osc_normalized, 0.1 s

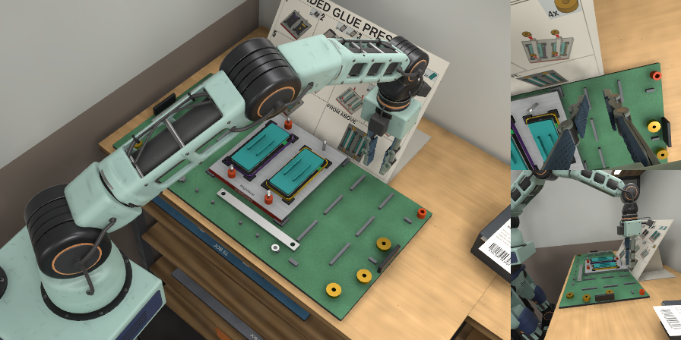R 613 -257 94, 0 0 -100, -9 -100 -1, 28. Base. Camera -250 -516 1137, 52 34 -78, 56 -83 1

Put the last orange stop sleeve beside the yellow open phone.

[-0.023, -0.166, -0.013, 0.000, 0.000, 0.000, 0.59, 0.000, 0.000, 0.000]
